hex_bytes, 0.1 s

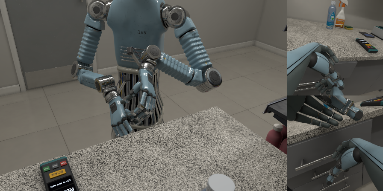R -2 624 796, 75 65 8, 0 12 -99, 66, tips 16 48 128, 25 130 127, 6 131 127, -11 131 122, -27 134 106. L -45 495 761, -73 65 -23, -39 -11 92, 66, tips 16 -47 128, 25 -130 127, 6 -130 127, -11 -131 123, -27 -134 106. Camera 1433, 1 50 86, 100 -2 0

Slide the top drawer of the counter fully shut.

82D87B82D800800800600800800800800800800800800800800800800800800800800800801800800800631800800800800800800800800800800800800800800800
